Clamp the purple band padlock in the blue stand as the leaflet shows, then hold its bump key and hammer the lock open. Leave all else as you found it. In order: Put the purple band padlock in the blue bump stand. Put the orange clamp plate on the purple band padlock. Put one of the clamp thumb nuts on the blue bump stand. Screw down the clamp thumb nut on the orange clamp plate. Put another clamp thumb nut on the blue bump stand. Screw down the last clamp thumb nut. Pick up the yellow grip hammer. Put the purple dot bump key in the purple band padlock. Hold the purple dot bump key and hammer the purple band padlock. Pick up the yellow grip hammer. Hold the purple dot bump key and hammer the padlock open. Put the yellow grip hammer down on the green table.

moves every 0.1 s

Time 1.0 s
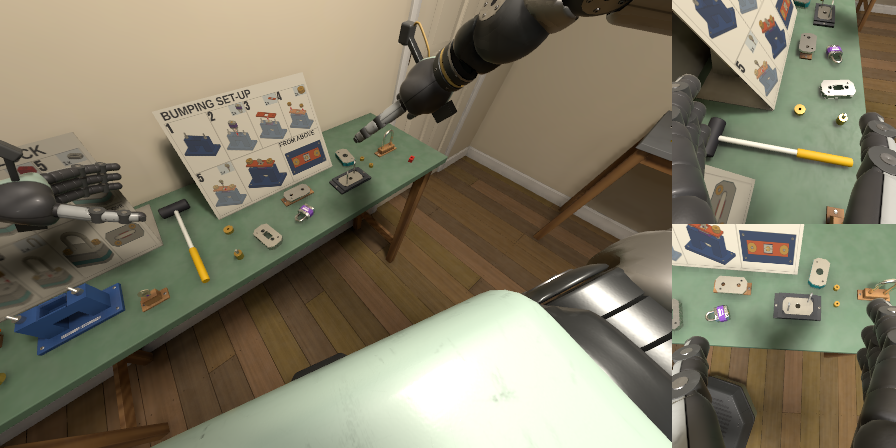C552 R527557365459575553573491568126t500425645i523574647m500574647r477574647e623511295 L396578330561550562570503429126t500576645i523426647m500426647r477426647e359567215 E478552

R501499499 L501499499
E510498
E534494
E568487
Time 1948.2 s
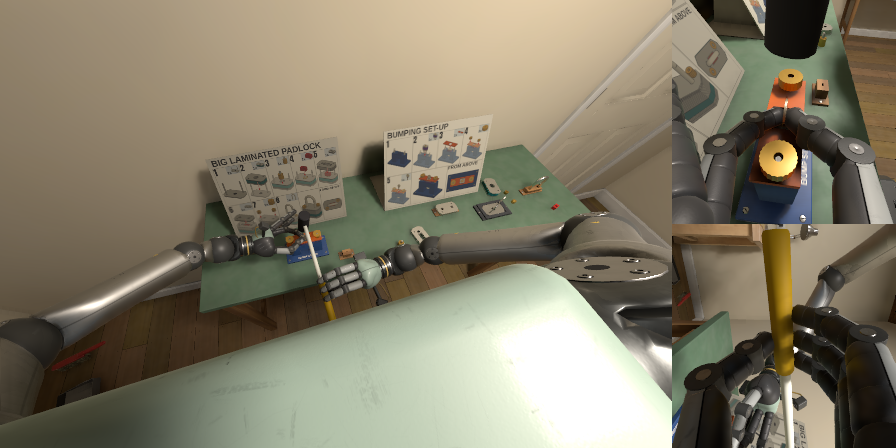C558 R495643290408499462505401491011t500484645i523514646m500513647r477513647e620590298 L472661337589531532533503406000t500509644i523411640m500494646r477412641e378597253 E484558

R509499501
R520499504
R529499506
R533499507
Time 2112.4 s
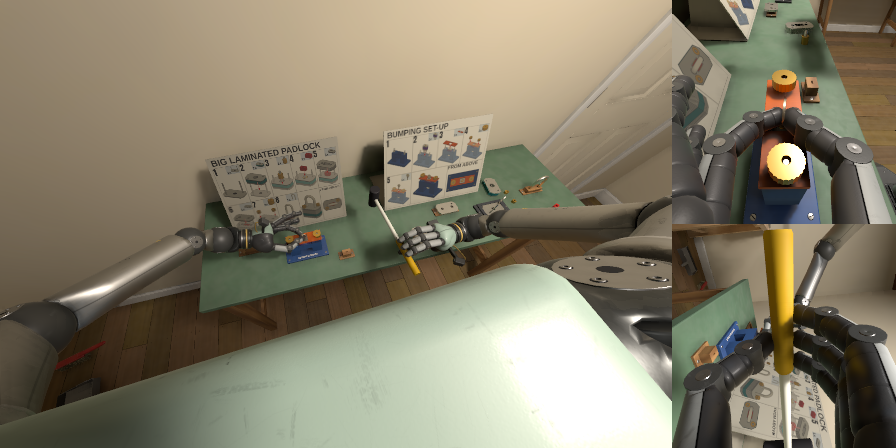C558 R550644319405500469499400501011t500484645i523514647m500513647r477513646e632569293 L472661337593531520520503402000t500507644i523422645m500494646r477422645e381596259 E484558

R482498489503499501500
R473498484503500501500e498500503
R468498481503500501500
R463497477503500502500
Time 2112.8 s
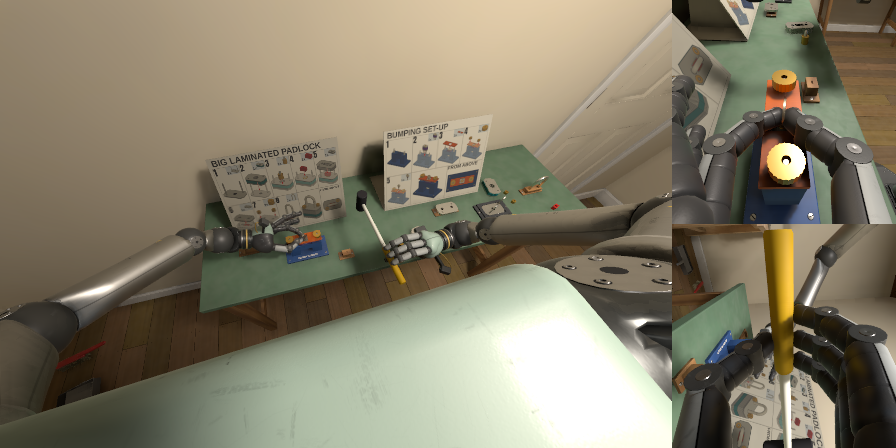C558 R538644312405500468501400497011t500484645i523514647m500513647r477513646e631570294 L472661337593531520520503402000t500507644i523422645m500494646r477422645e381596259 E484558

R460497474503499503500
R458496473503499503500
R458496473502499503500
R458496473502499504500
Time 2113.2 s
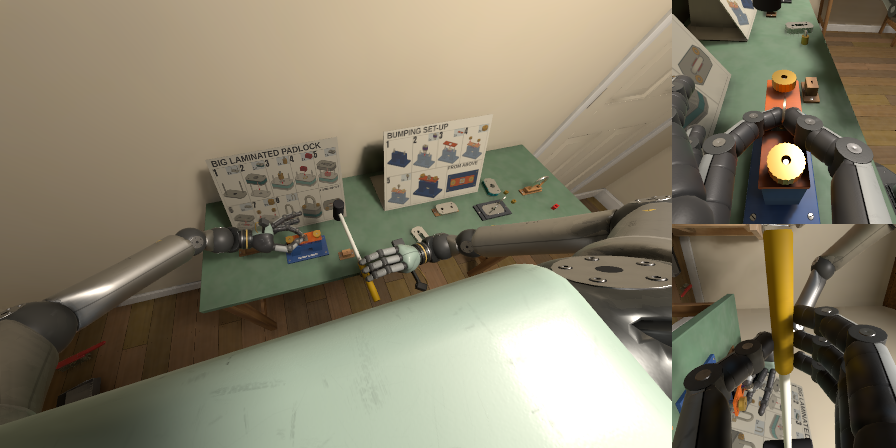C558 R519643301406496466506400495011t500484645i523514647m500513647r477513646e628575296 L472661337593531520520503402000t500507644i523422645m500494646r477422645e381596259 E484558

R461496476503499504500
R464498480
R467500484501500501500t500522490i500485494e487516509
R471502488501500501500e486516509
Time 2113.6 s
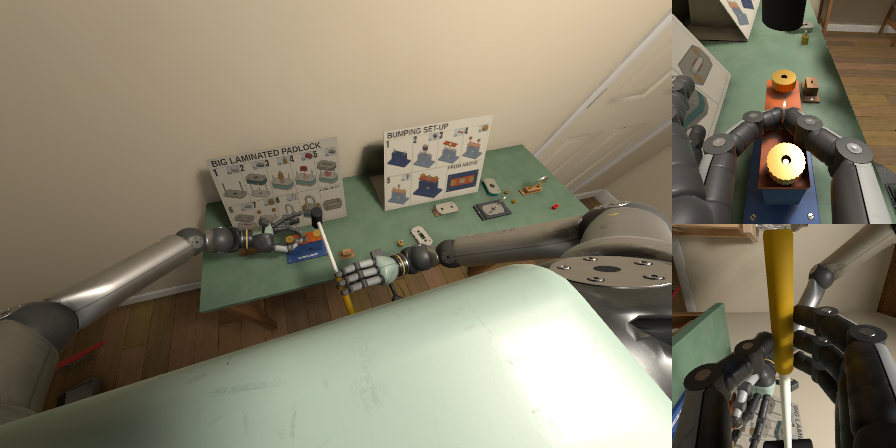C558 R504642293406493466510401493011t500484645i523514647m500513647r477513646e623582299 L472661337593531520520503402000t500507644i523422645m500494646r477422645e381596259 E484558

R475503492e487515508
R480504494e489512506
R485503496
R492501497
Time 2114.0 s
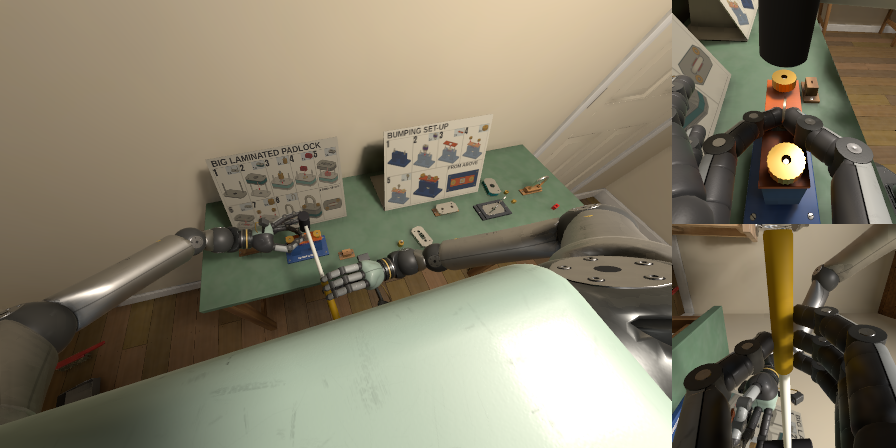C558 R496644291406493465510401493011t500484645i523514647m500513647r477513646e619588301 L472661337593531520520503402000t500507644i523422645m500494646r477422645e381596259 E484558

hold
hold
R500499497499500507500
R500499496498500512500
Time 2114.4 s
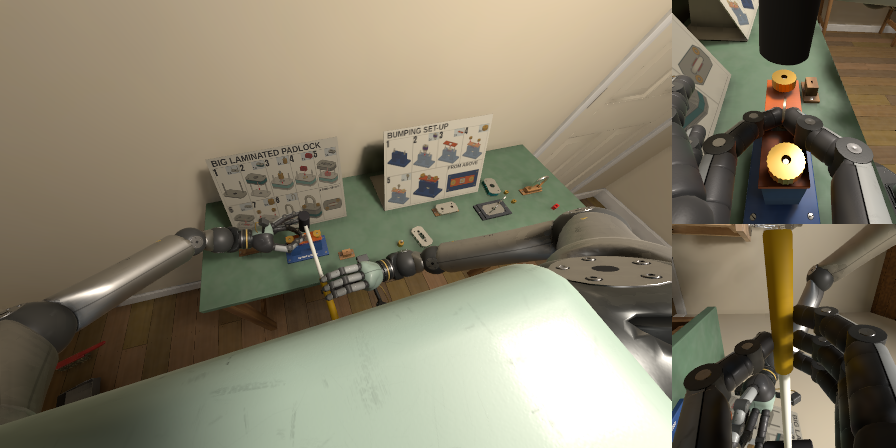C558 R496644290407486466516402494011t500484645i523514647m500513647r477513646e617590301 L472661337593531520520503402000t500507644i523422645m500494646r477422645e381596259 E484558

R500499496499500508500
R500499498500500503500
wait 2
Lt500486493m500525484
Lt500495498m500509496
Lt500501500m500500501
